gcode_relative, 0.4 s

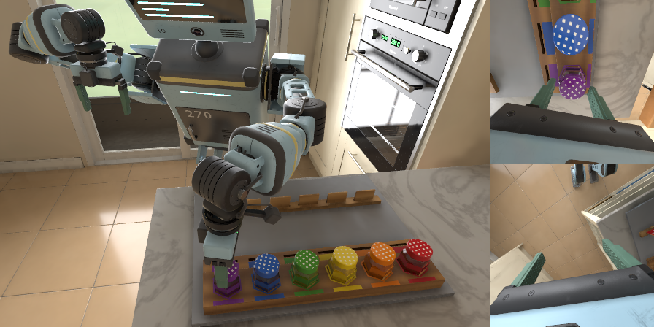R 360 -222 255, 0 0 -100, 0 100 0, 110. L 682 192 103, 0 0 -100, 100 5 0, 61. Base. Camera 1033 298 608, -80 -16 -58, -19 98 0

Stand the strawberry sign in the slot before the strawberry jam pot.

T2 G91 G1 X-46.4 Y-16.4 Z27.1 A0.1 B0.0 C3.2 S48.5
